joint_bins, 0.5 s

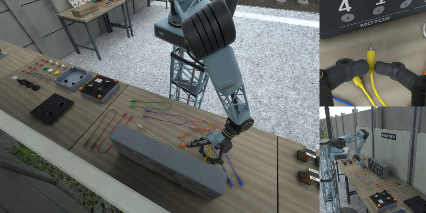R joints -43 79 31 102 70 -64 65, 423 518 53, 58 -10 -81, -6 -100 8, 6, tips 0 -18 158, 30 106 171, 0 12 160, -30 105 171. Torso joints 822. Camera 778 549 855, -43 -46 -78, -71 71 -3

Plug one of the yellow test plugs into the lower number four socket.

129 122 124 139 111 132 129 0 128 128 128 128 127 129 128 128 128 128 124 130 128
